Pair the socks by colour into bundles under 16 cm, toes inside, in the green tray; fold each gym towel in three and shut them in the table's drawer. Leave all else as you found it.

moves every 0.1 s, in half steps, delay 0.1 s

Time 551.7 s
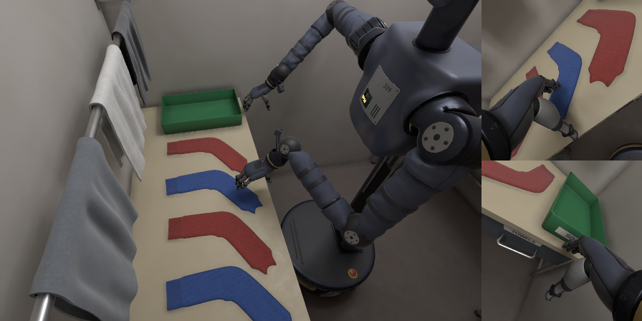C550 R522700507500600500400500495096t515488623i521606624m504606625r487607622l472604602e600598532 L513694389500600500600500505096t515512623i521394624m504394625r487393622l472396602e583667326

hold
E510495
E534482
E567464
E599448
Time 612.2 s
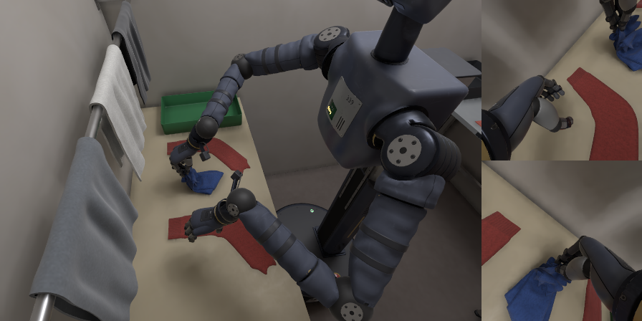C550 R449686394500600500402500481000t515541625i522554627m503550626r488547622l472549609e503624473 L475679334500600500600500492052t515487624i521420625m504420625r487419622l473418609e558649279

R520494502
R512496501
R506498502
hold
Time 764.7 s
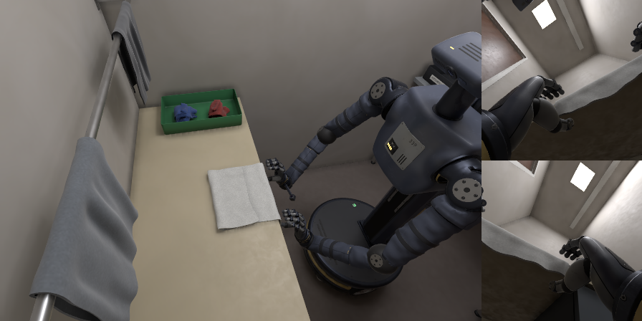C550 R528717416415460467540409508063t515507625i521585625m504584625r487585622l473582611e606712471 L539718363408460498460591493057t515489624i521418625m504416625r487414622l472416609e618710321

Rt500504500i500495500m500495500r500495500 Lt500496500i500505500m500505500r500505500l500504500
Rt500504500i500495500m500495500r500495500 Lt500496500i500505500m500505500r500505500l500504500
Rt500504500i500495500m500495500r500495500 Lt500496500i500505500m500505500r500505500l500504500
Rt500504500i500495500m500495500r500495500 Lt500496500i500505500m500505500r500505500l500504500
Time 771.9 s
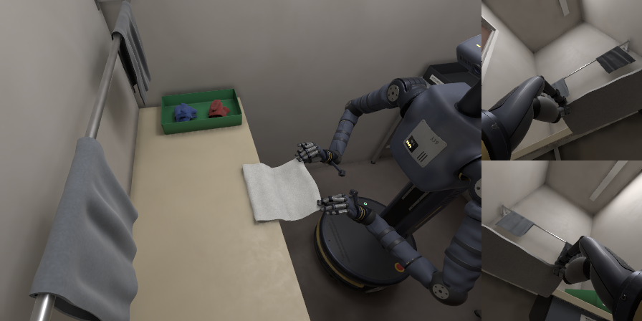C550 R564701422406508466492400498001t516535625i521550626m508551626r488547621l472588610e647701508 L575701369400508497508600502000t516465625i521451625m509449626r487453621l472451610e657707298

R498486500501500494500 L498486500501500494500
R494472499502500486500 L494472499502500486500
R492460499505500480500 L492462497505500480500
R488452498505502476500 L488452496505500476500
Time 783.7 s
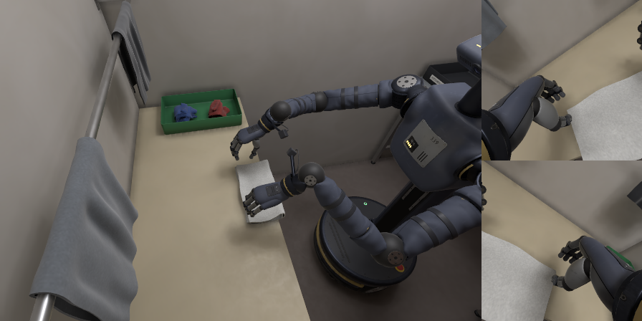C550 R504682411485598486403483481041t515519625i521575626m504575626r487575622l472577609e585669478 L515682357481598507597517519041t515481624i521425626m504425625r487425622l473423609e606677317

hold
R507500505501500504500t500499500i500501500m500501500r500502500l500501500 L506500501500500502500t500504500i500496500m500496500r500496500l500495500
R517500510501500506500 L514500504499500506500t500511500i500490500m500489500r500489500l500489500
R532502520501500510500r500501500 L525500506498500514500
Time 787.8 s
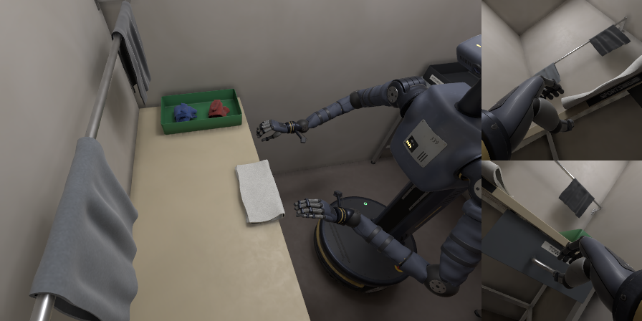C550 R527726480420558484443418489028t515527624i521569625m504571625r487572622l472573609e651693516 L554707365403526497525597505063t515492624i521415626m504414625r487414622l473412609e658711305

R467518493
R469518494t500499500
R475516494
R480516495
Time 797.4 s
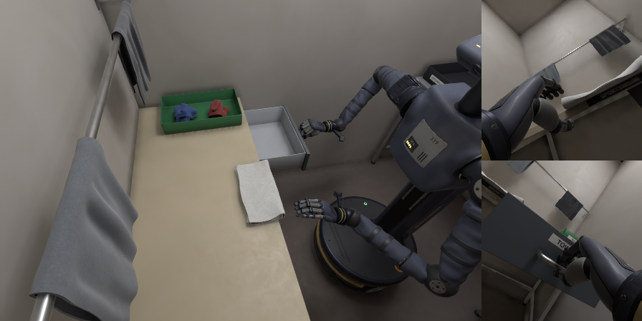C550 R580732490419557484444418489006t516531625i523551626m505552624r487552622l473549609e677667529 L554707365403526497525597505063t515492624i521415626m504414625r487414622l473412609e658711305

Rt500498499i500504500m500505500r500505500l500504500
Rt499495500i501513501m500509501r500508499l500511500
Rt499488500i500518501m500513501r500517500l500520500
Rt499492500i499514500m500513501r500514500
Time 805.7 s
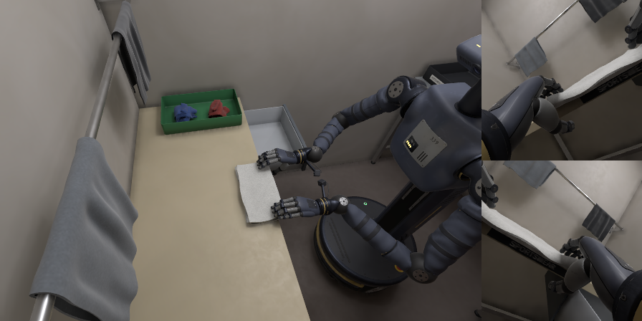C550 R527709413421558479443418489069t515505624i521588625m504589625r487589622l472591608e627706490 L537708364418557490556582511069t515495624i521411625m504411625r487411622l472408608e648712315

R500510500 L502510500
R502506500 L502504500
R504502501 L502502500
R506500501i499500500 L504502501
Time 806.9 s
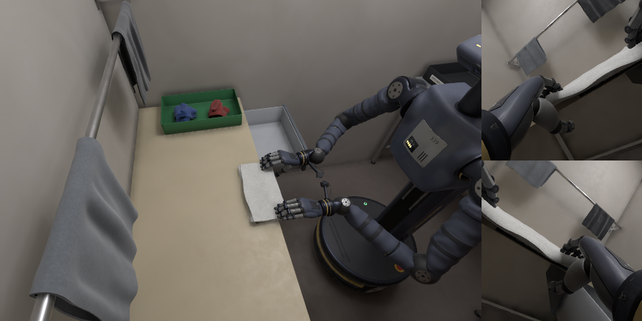C550 R531711414421557479444418489070t515505624i521590625m504590625r487590622l472591608e631707491 L541711365418557490556582511070t515495624i521410625m504410625r487411622l472408608e650713314

hold
Ri501499500 Lm500502501
hold
Rt500505500m499495500r500496500l500494501 Lt500494500i500504500m499505500r500504500l500504501
R498498500i500497500r500495500l500493501 L498498500t500493500i500505500r500505500l500505501
R496496499t500505500m500495500r500495500l500494500 L496496499i500505500m500505499r500505500l500505500
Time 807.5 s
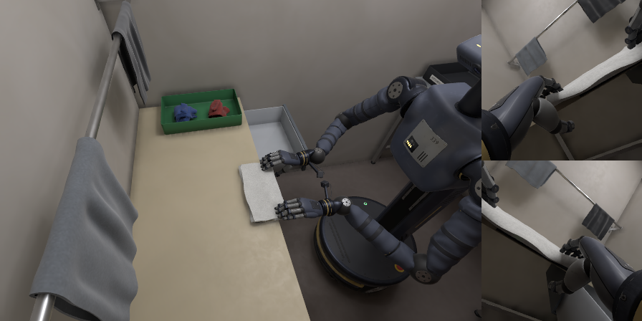C550 R531711414421557479444418489068t515506624i521589626m504589625r487589622l472589609e632707491 L541711365418557490556582511068t515494624i521411625m504412626r487412622l472410609e651713314

R496496499t500505500i500497500m500495500r500495500l500495500 L496496499t500495500i500505500m500505500r500505500l500504500
R496496499t500505500i500497500m500495500r500495500l500495500 L496496499t500495500i500505500m500505500r500505500l500504500
R496496499t500504500i500497500m500495500r500495500l500495500 L496496499i500505500m500505500r500505500l500505500
R496496499t500504500i500497500m500495500r500495500l500495500 L496496499t500496500i500505500m500505500r500505500l500504500
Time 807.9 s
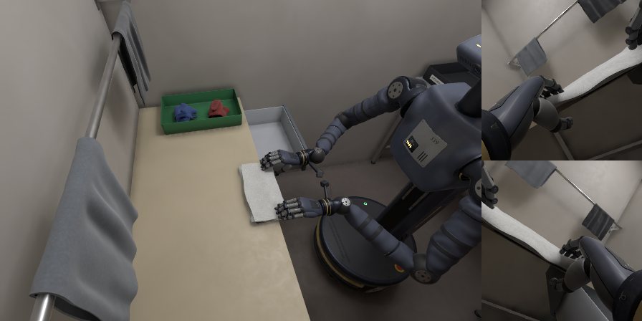C550 R531710414421557479443418489058t515512624i521585626m504584626r487583622l473581609e631707491 L540710364418557490556582511054t515486624i521417625m504417625r487418622l472417609e650713314

R496494499t500504500i500496500m500495500r500495500l500495500 L496496499t500497500i500505500m500505500r500505500l500504500
R496494499t500504500i500496500m500495500r500495500l500495500 L496494499t500497500i500505500m500505500r500505500l500505500
R496496499t500504500i500496500m500494500r500495500l500495500 L496494497t500497500i500505500m500505500r500505500
R496496499t500504500i500495500m500494500r500494500l500495500 L496496497t500497500i500505500m500505500r500506500l500505500
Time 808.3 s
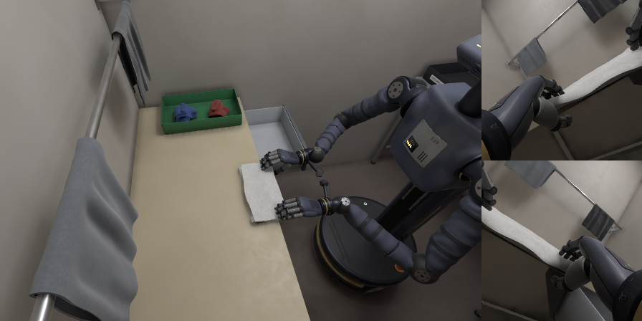C550 R530709414421558479443418489048t515517624i521581626m504579626r487578622l473574609e630707491 L539709364418557490556582511045t515482624i521422625m504422625r487424622l472423609e649713314

R496496499t500504500i500495500m500494500r500494500l500495500 L496496499t500497500i500505500m500505500r500506500l500505500
R496494499t500504500i500494500m500494500r500494500l500495500 L496496499t500497500i500505500m500505500r500506500l500505500
R496496499t500504500i500494499m500494499r500494499l500495500 L496496499t500497501i500506500m500505500r500506500l500505500
R496496499t500504500i500493499m500494499r500493499l500495500 L496496499t500497501i500506500m500506500r501506500l500505500
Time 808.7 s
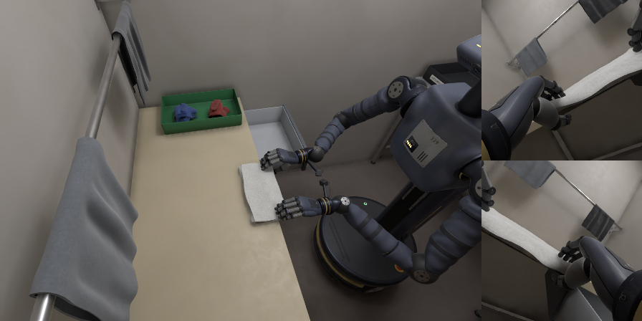C550 R529708413421557479444418489037t515522624i521575626m504573626r487572622l473568609e629706491 L539708364418557490556582511036t515479624i521427626m504428626r487430622l472429609e648712314

R496496499t500504500i500494500m500494500r500494500l500495500 L496496499t500496500i500506500m500506500r501507499l500505500
R496496499t499504500m500495500r500495500l500495500 L496496499t500494500i500506500m500506500r500507499l500505500
R496496499t499504500i500496500m500495500r500494500l500495500 L496496499t500494500i500507500m500506500r500506499l500506500
R496496497t500505500i500494500m500494500r500494499l500495500 L496496499t500495500i500507500m500506500r500505500l500506500
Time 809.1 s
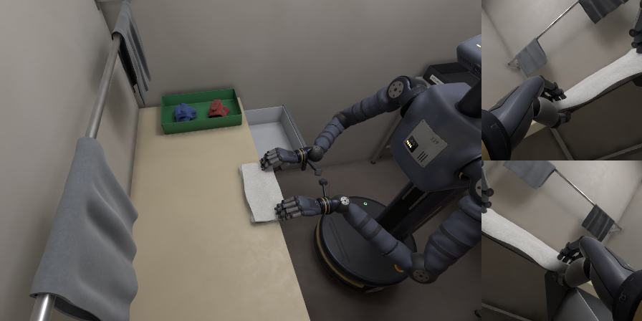C550 R528707413421558479443418489026t515526624i521568626m504567626r487565622l472561609e628706491 L538706364418557490556582511025t515474625i521434626m504434626r488437622l472435609e648712314

R496496497t500505500m500494500r500494499l500495500 L496496499t500494499i500508499m500506499r500505500l501506500
R496496499t500505500i500494500m500494500r500494500l500495500 L496496499t500494499i500508499m500507499r500505500l501506500
R496496499t500505500i500494500m500494499r500494500l500495500 L496496499t500495500i500508499m500506499r500506500l500506500
R496496499t500505500i500494500m500493499r501494500l500495500 L496496499t500495500i500508499m500506499r500506500l500506500
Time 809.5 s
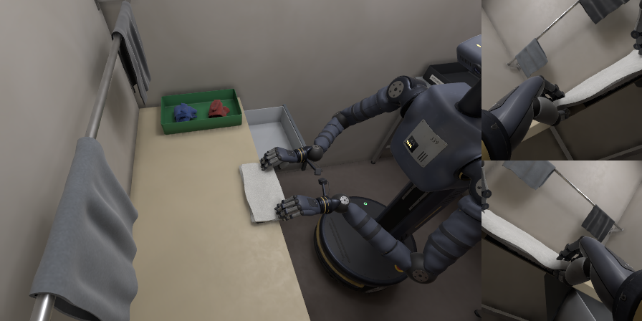C550 R527706413421558479443418489015t515532625i521562626m504561626r487560622l472555609e627706491 L537705364418557490556582511013t515468624i521441626m504440626r487443622l473443609e647712315

Rt500506499i500493499m500493499r501493499l500495500 Lt500494500i500508499m500506499r500506500l500506500
R498500500t500507499i500492499m500493499r500493499 Lt500497499i500508499m500506499r500507499
Rt500503499i500492499m500493499r500493499 Li499503498m500507499
Ri499492499m500498499r500493499 Li499503498m500507499
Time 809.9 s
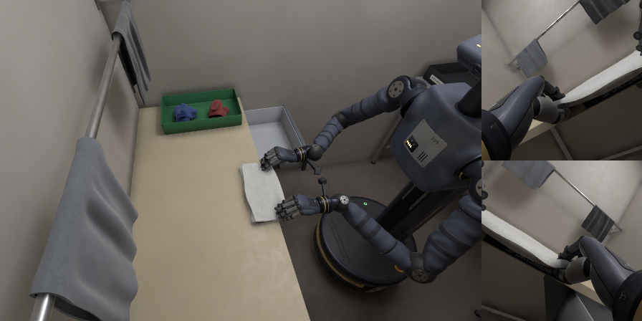C550 R527705413421557479444418489009t515534625i522557626m504557627r487554622l472549609e626706491 L537704364418557490556582511009t515468626i522444627m504444626r487449623l472450610e646712315

Rt501512497i499493498m500495498r501495499l500501500 Lm500507499
Rt502527491i498487494m501492496r501495498 Lt500488497i500508498m501504498
Rt504539483i498480490m501488494r502493497 Lt502475492i499515495m501507496
Rt505539480i498477489m501487493r502492496 Lt504463484i498522491m501510494
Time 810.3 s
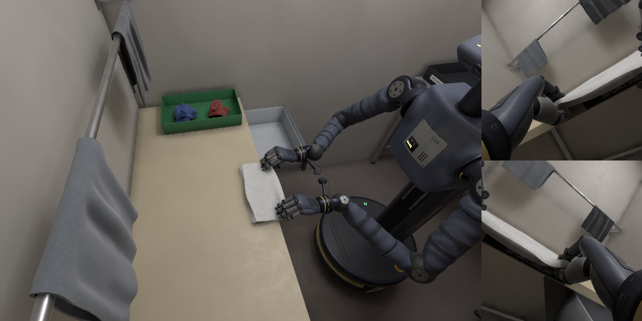C550 R527704413421557479444418489006t515534625i521555627m504556627r487551623l472549609e626705491 L537704364418557490556582511009t515469625i521444626m503446627r487451622l472451609e646712315

Rl500499500 Lt504461481i498523489m501512493r502506497
Rr501493497 Li497524489m501513493r502507497
Li498524489
R500506500t504537481 Lr501506497
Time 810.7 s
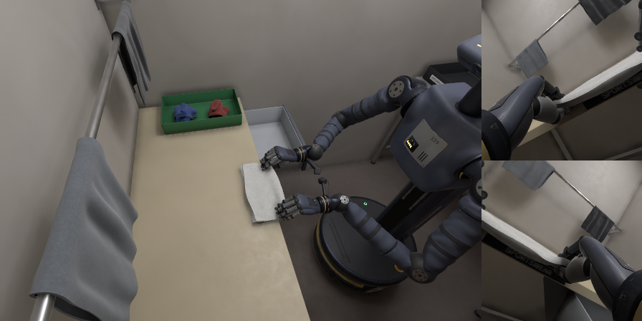C550 R527704413420557479444418489003t516538624i522556627m504556627r487550623l472549609e626705491 L537704364418556490555583511004t515465624i522445627m503446627r487451622l472451609e646711315

R500504500 L500504498t505463481m502514493
R502498500 L502498498
R504490501 L504490501i498525489
R506482501e492490511 L506482501
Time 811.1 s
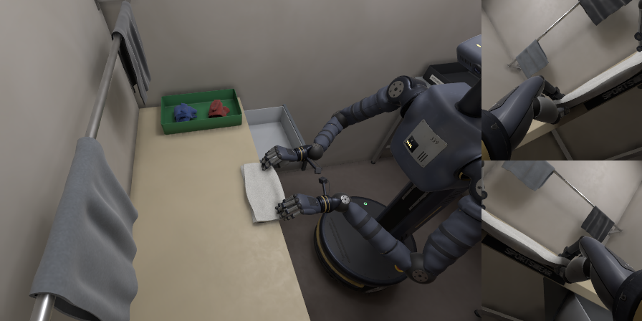C550 R527703413421557479444418489003t516538624i522556627m504556626r487549622l472549609e626705491 L537703364418557490556582511003t515464624i521445627m505446626r487452622l472451609e646711314

R508476503r501495497 L508476501
R508472503r501496498 L510472501e493494495
R510470501 L512470502
R514470502 L512472502
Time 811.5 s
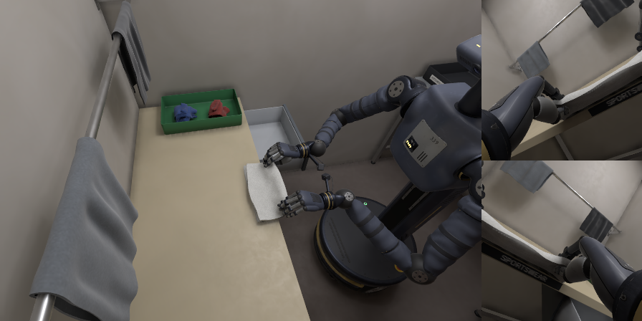C550 R529698413421558479443418489003t516538624i523556627m504556627r488545620l472549609e625703493 L539697364418557490556582511003t515464624i520445627m505447626r487453621l472451609e645711314

R516472504 L514472502
R516474504 L516472502
R516474502 L518474504
R518474502 L520476503
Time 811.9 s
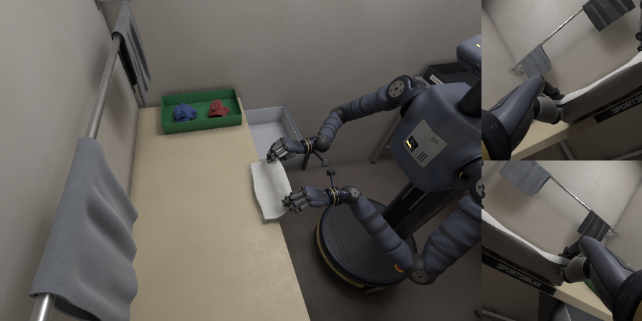C550 R532692414421558479443418489003t516538624i523556627m504556627r488544620l472549609e624702495 L542691365418557490556582511003t515464624i520445627m505447626r487453621l472451609e645710313

R520476505 L520478503
R522478505 L522480503
R522480505e500490514 L522480505
R522480505 L524480505e498500500
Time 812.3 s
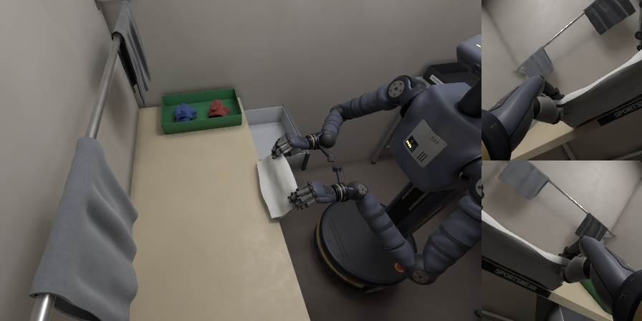C550 R537687415421558479443418489003t516538624i523556627m504556627r488544620l472549609e625700497 L547686366418557490556582511003t515464624i520445627m505447626r487453621l472451609e646711313

R524482503 L524480505e498500500
R524484503 L524482503e502500502
R522486505 L522486505e504502503
R518488504 L518490504e504502503
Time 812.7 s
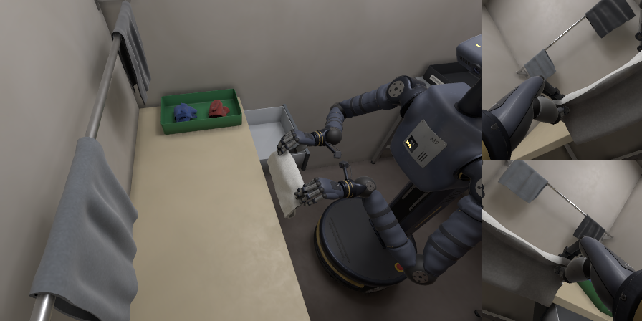C550 R542683416421558479443418489003t516538624i523556627m504556627r488544620l472549609e625699500 L552682367418557490556582511003t515464624i520445627m505447626r487453621l472451609e646711313

R512492502 L512494502
R506496501 L508496501
hold
R502500500
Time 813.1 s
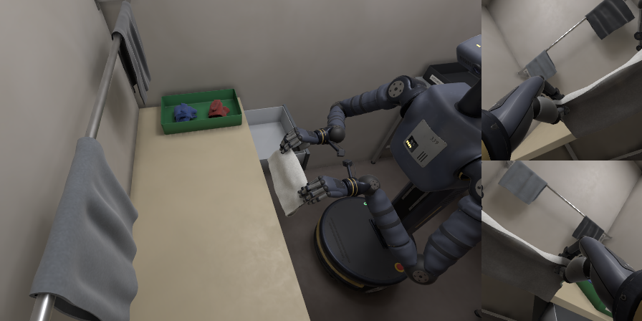C550 R544681416421558479443418489003t516538624i523556627m504556627r488544620l472549609e626698501 L554681367418557490556582511003t515464624i520445627m505447626r487453621l472451609e647711314

hold
hold
hold
hold
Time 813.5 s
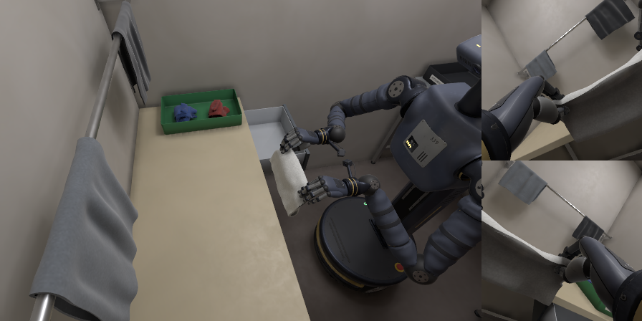C550 R544681416421558479443418489003t516538624i523556627m504556627r488544620l472549609e626698501 L554681367418557490556582511003t515464624i520445627m505447626r487453621l472451609e647711314

hold
hold
hold
hold
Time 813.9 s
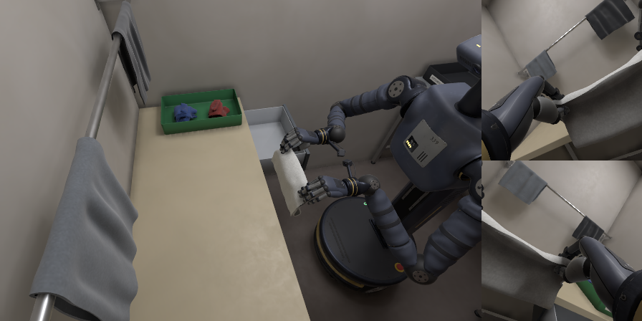C550 R544681416421558479443418489003t516538624i523556627m504556627r488544620l472549609e626698501 L554681367418557490556582511003t515464624i520445627m505447626r487453621l472451609e647711314

hold
hold
hold
hold
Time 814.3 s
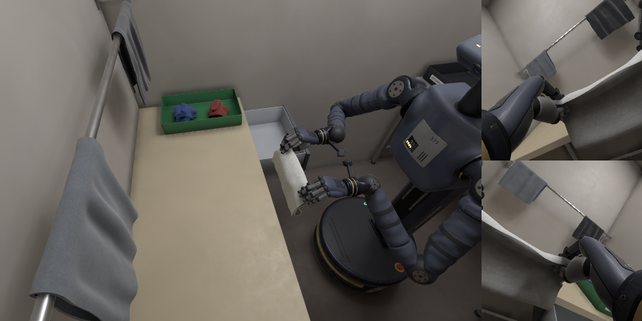C550 R544681416421558479443418489003t516538624i523556627m504556627r488544620l472549609e626698501 L554681367418557490556582511003t515464624i520445627m505447626r487453621l472451609e647711314

hold
hold
hold
hold
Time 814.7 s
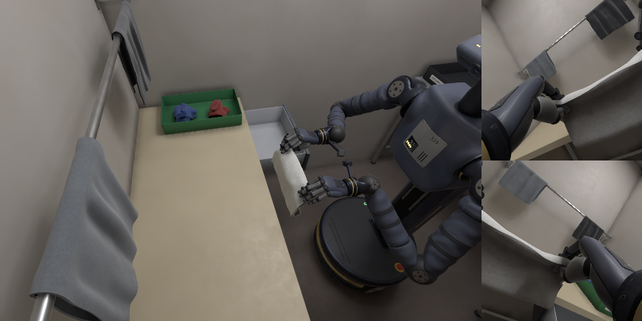C550 R544681416421558479443418489003t516538624i523556627m504556627r488544620l472549609e626698501 L554681367418557490556582511003t515464624i520445627m505447626r487453621l472451609e647711314

hold
hold
hold
B500500495
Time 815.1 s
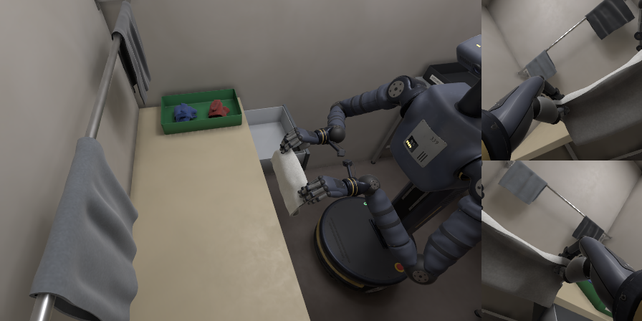C550 R544681416421558479443418489003t516538624i523556627m504556627r488544620l472549609e626698501 L554681367418557490556582511003t515464624i520445627m505447626r487453621l472451609e647711314

B500500483
B500500467
R502500504 B500500452
L500498504 B500500441
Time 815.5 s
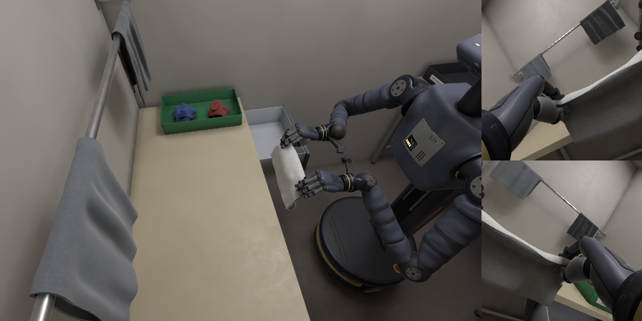C550 R546681426420558485443418493003t516538624i523556627m504556627r488544620l472549609e631698504 L552681376418557496557582507003t515464624i520445627m505447626r487454621l472451609e642711316

B500500435
B500500434
L500500500 B500500437
B500500444
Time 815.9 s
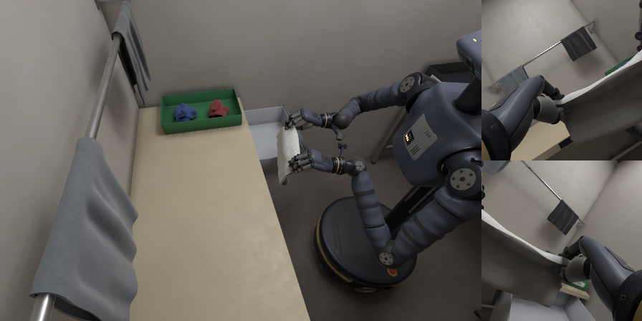C550 R554681453418558501442418504003t516538624i523556627m504556627r488544620l472549609e652698512 L550681403419557512557582496003t516464624i520445627m505447626r487454621l472451609e627711326

B500500455
B500500470
L499500496 B500500486
R497500497 L499500494
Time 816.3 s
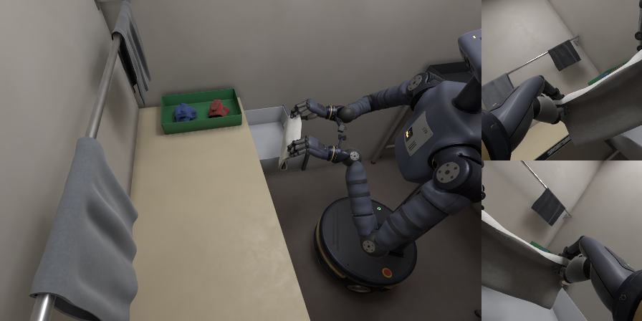C550 R561681469419558511443418511003t515538624i523556627m504556627r488544620l472549609e668698515 L551681420421557522556582489003t516464624i520445627m505447626r487454621l472451609e616711335

hold
hold
hold
hold
hold
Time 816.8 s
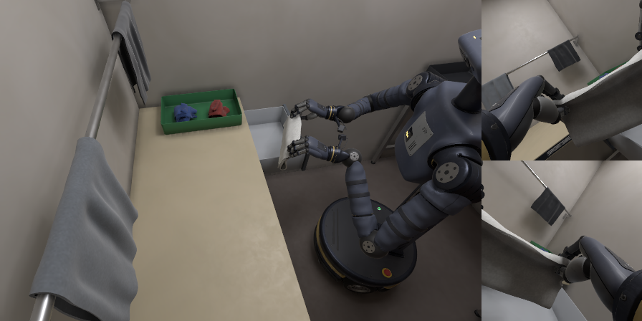C550 R561682468419558511443418511003t515538624i523556627m504556627r488544620l472549609e668698515 L551681419421557522556582489003t516464624i520445627m505447626r487454621l472451609e616711334

R497500503 L499500504
R492500510500498500500 L496500509499498498500
R485502521499494498500 L492502519499494498500
R477502529499492496500 L491502527499492498500
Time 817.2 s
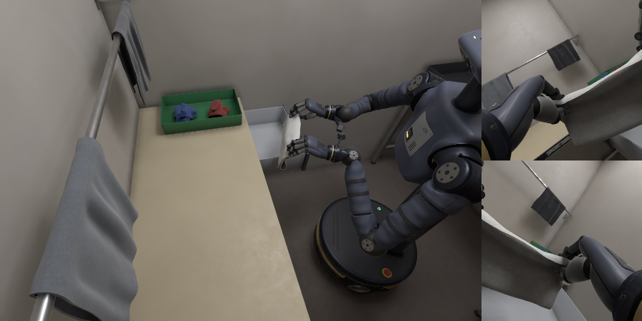C550 R560682470419558510443419511003t515538624i523556627m504556627r488544620l472549609e668698516 L550681420421558521557582489003t516464624i520445627m505447626r487454621l472451609e616711336

R470502535501490496500 L489504536501490496500
R466504536501488496500 L485504539501488496500
R465504540499490496500 L484504541499490496500
R465502542499490496500 L486504541499490496500
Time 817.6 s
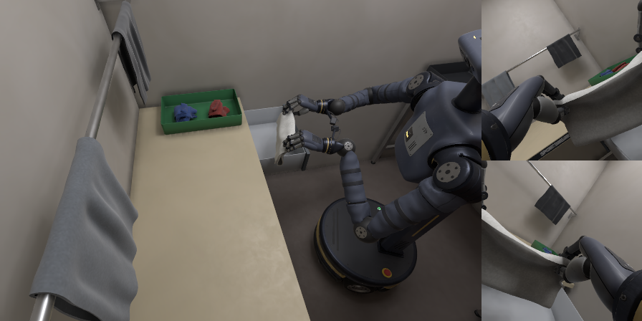C550 R553683477421561504439421506003t515538624i523556627m504556627r488544620l472549609e668691522 L547682428421560514560580494003t516464624i520445627m505447626r487454621l472451609e615712348

R467502540501488496500 L485504539501488496500e490490558
R466504538501488496500 L485502539501488496500
R465504540499490496500 L485504539500490494500
R465504540499490496500 L485504539498490494500e482480550
